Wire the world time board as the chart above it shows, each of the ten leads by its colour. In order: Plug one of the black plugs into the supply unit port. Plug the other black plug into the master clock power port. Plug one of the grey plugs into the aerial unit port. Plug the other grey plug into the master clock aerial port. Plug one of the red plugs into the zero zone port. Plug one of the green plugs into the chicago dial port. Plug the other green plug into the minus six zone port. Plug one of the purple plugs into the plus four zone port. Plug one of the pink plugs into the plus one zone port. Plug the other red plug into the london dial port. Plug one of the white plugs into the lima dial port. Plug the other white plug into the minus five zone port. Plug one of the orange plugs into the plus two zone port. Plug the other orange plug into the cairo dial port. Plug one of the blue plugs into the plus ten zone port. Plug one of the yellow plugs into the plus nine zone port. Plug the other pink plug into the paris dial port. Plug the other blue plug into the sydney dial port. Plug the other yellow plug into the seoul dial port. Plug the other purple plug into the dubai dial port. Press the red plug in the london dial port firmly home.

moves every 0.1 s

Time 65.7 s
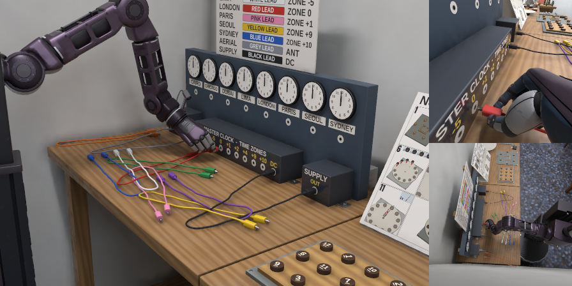C518 R500617595552580530551500414003t513528604i513549605m505538554r492536548l482535544e445521591

R504499504
R504499504m500499501
hold
Rt502507499i501493498
Rt502508498i501491497m500500499r500500499
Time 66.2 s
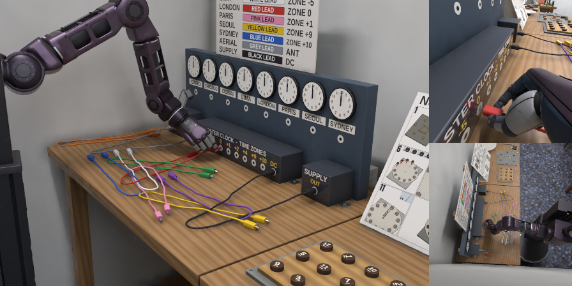C518 R501617596552580530551500414002t513528604i513550605m505537555r492536549l482534544e445522591

Rt502509498i501490497m500501499l500501499
Rt502510497i502488496m500501498r500500498
R501500502t503517494i503483493m500501499r500500499
R503500503t504523490i505477489
R504499504i505476489
R504499505t505523490i505476488
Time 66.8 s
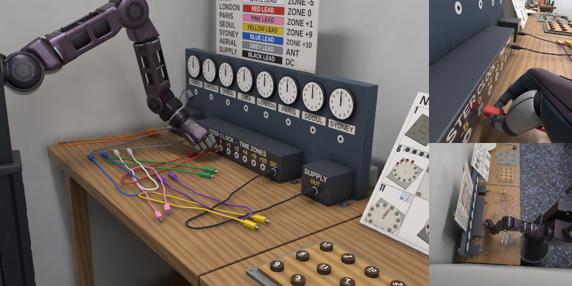C518 R502617596552580530551500414001t512530604i513549605m505538553r492536548l482535543e446522591

R504499505r500501499l500500499
Ri505475488
hold
hold
R504500506
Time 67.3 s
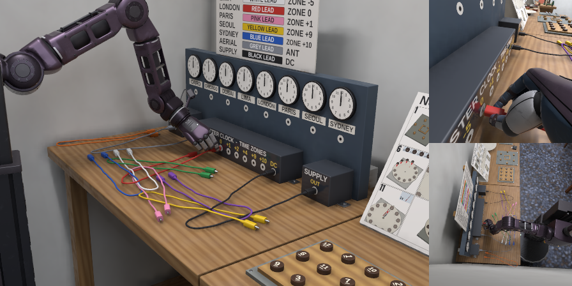C518 R502617597551580530551500414001t511530603i513549605m505538553r492536547l482535542e446522592

R505500507
R506499508
R506499509t508521491i505475488
hold
hold
hold
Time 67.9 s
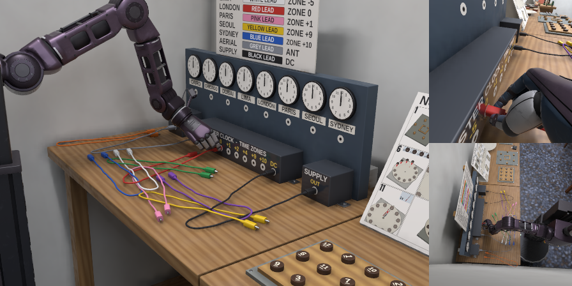C518 R503617598551580530550500414001t511531603i513550606m505538553r492536547l482535542e446523592

R501500502t504511496i502487495
R499499499500500500500t501500500i500499500
R499499499t500498500i500502500
R498496499t500496500i500504500
R494489496t501491500i500509499m500500502r500500501l500500501e497490495
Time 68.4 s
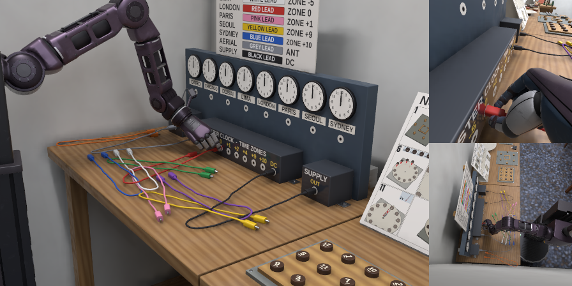C518 R503617598551581530550500414004t511528604i513552606m505538553r492536547l482535542e445522592

R490479492t501490500i499509499m500498504r500497503l501497503
R484471488t501493501i499506500m500499503r500499504l500499504
R480466486t501497501i500501500m500499506r500498506l500499505
R478466486m500500505l500500504
R480471487m500500505r500499504l501499503
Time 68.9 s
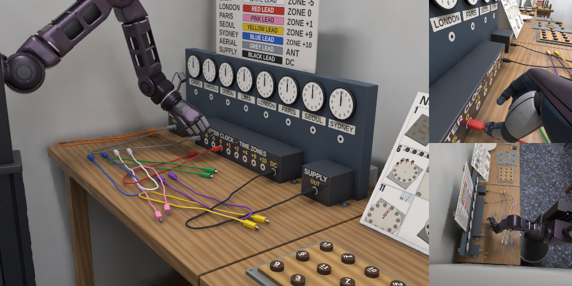C518 R496604593551580530551500414017t512519604i512560605m505536559r492534552l482534547e437508588

R488483492m500500502
R495493497m500500501
Rr500500501l500500501
hold
R499500500
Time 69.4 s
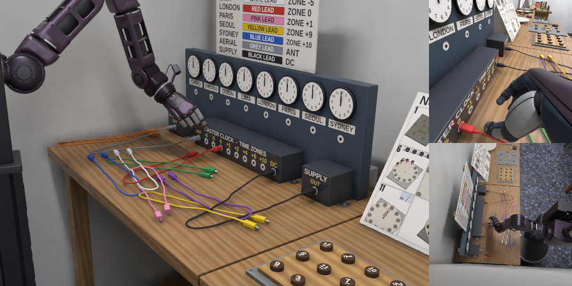C518 R492598590551580530550500414017t512519605i513560605m505536562r492534555l482533550e433503587

R499498500
R499494500e502495500
R499487500e502489499
R499481500e502483500
R499475500e499478500
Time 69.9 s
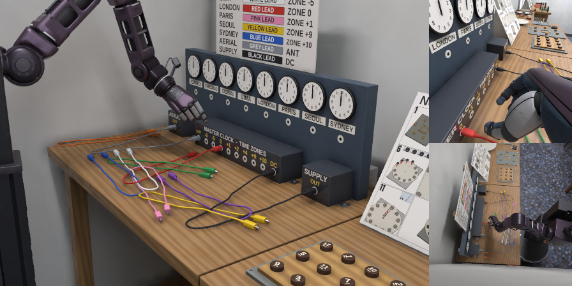C518 R492592590551580530550500414017t512519605i513560605m505536562r492534555l482533550e433499586

R499472500e497475500
R499474500e499477500
R499476500e500478501
R499477500e501479501
R499477500e501479500
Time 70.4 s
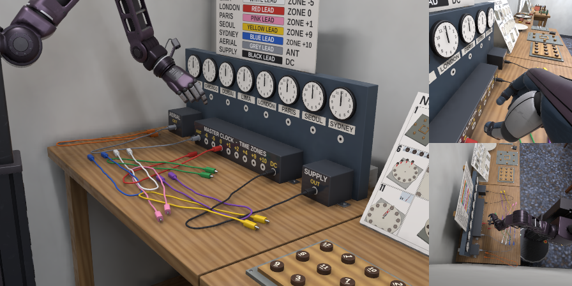C518 R492579590551580530550500414017t512519605i513560605m505536562r492534555l482533550e432486586

R499478500e501480500
R499479499e502481501
R499478500e502480501
R499478500e502479501
R499477500e501478500
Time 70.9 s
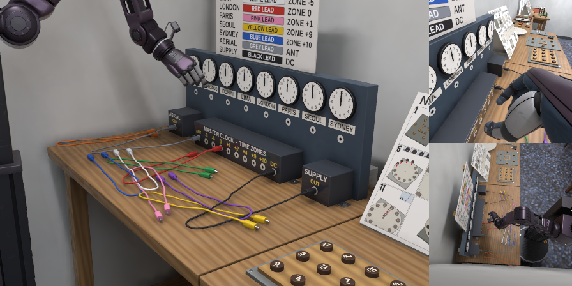C518 R492569590551580530550500414017t512519605i513560605m505536562r492534555l482533550e432475586

R498477500e501479500
R498478500e501480501
R499483500e504483501
R499489500e506489501
hold
